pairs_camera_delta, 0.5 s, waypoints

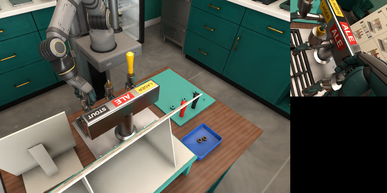R -230 8 756, -22 62 75, 89 45 -11, 45, tips 12 11 105, 20 69 106, 5 68 105. Base. Camera 747, 2 -71 -71

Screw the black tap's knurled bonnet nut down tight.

position x=-1 y=-1 z=+0 rotation rx=+1.0 ry=-26.1 rz=-45.4 grip=+1 thumb thumb_x=+0 thumb_y=+0 thumb_z=+0 index index_x=+0 index_y=+0 index_z=+0 middle middle_x=+0 middle_y=+0 middle_z=+0 | base forward=+0 left=+0 turn_left=+0.0
